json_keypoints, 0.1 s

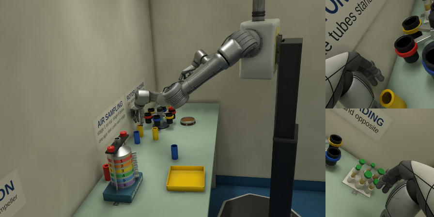R 599 -350 1052, -1 0 -100, 99 15 -1, 64, tips 12 11 134, 26 91 136, 7 91 136, -11 43 71. L 749 141 922, 1 -1 -100, -85 53 -1, 57, tips 13 -14 134, 26 -87 135, 6 -87 135, -11 -43 71. Base. Camera -153 1537 1589, 43 -84 -33, -90 -44 -8
{"right": {"points": [599.6, -350.4, 1172.2, 557.3, -356.3, 1052.5, 640.0, -343.9, 1051.8], "thumb": [12.1, 10.9, 134.0], "index": [25.9, 90.8, 135.7], "middle": [6.8, 90.8, 135.5], "ring": [-10.7, 43.4, 71.4]}, "left": {"points": [748.0, 141.9, 1042.3, 716.0, 161.6, 922.0, 781.4, 120.8, 922.7], "thumb": [12.5, -13.8, 134.1], "index": [26.1, -87.1, 135.4], "middle": [6.3, -87.1, 135.3], "ring": [-10.8, -43.4, 71.0]}, "base": [0.0, 0.0, 0.000]}

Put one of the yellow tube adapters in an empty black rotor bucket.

{"right": {"points": [599.6, -350.4, 1172.1, 557.3, -356.3, 1052.5, 639.8, -343.9, 1051.8], "thumb": [12.3, 11.3, 134.0], "index": [25.9, 90.4, 135.7], "middle": [6.8, 90.9, 135.6], "ring": [-10.9, 43.4, 70.6]}, "left": {"points": [749.3, 142.0, 1031.8, 718.1, 160.7, 911.9, 779.6, 122.3, 911.8], "thumb": [13.0, -17.3, 134.1], "index": [25.1, -83.6, 135.5], "middle": [6.3, -83.6, 135.3], "ring": [-10.8, -43.3, 71.1]}}
